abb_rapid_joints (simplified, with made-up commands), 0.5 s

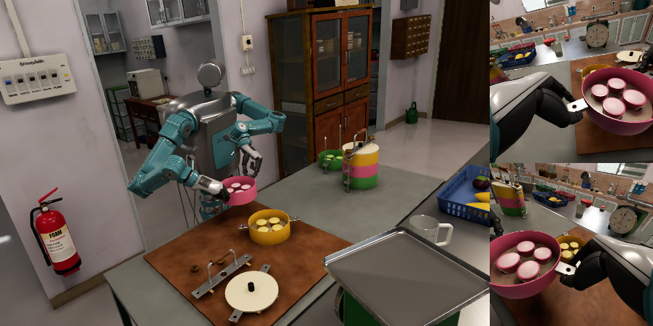R joints -7 51 41 114 85 -80 13, 406 -422 143, 1 50 -87, 100 -3 0, 9, tips 15 30 124, 15 62 125, 7 45 63. L joints 82 -9 -86 100 30 -84 114, 410 -220 143, -1 -50 -87, -100 2 0, 9, tips 16 -30 124, 17 -63 125, 6 -44 63. Torso joints 255. Base. Camera 1061 -1262 714, -50 78 -38, 86 50 -11
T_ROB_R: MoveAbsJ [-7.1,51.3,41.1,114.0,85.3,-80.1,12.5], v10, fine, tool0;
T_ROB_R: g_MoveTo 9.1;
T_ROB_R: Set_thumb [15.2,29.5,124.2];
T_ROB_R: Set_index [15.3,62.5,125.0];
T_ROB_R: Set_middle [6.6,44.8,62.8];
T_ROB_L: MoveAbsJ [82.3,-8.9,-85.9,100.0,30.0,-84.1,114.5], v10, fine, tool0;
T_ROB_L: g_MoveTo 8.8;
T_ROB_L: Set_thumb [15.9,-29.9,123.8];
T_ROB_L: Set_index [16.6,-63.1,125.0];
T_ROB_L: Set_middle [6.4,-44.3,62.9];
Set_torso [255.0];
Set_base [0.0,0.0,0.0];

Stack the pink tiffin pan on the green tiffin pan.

T_ROB_R: MoveAbsJ [10.2,65.3,18.0,127.1,80.2,-72.6,42.7], v300, fine, tool0;
T_ROB_R: g_MoveTo 0.0;
T_ROB_R: Set_thumb [17.0,50.6,117.1];
T_ROB_R: Set_index [18.6,43.0,117.3];
T_ROB_R: Set_middle [6.5,44.4,63.1];
T_ROB_L: MoveAbsJ [89.0,12.1,-77.9,115.8,42.4,-82.9,107.6], v300, fine, tool0;
T_ROB_L: g_MoveTo 0.0;
T_ROB_L: Set_thumb [17.4,-48.2,117.9];
T_ROB_L: Set_index [18.6,-45.1,118.8];
T_ROB_L: Set_middle [6.4,-44.3,62.8];
Set_torso [253.7];
Set_base [0.0,-0.1,0.0];
